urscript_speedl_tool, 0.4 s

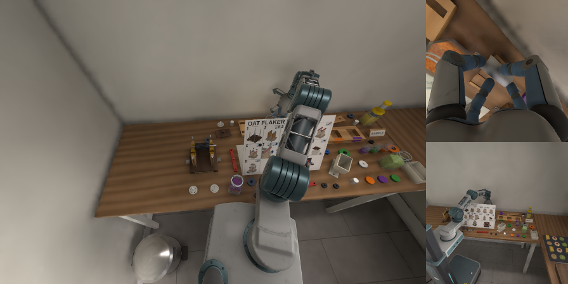R 420 683 684, 0 99 13, 100 -1 8, 63, tips 0 -40 156, 20 0 151, 0 42 158, -20 0 151. Base. Head 10 55. Camera 767, 0 82 57, 100 0 0

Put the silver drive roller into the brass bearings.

speedl(in_tool([0.034, -0.145, -0.174, -0.03, 0.08, 0.00]), a=5)
rq_move(178)
set_thumb([0.000, 0.000, 0.000])
set_index([0.000, 0.000, 0.000])
set_middle([0.000, 0.000, 0.000])
set_ring([0.000, 0.000, 0.000])
set_base([0.000, 0.000, 0.000])
set_head([0.00, 0.00])
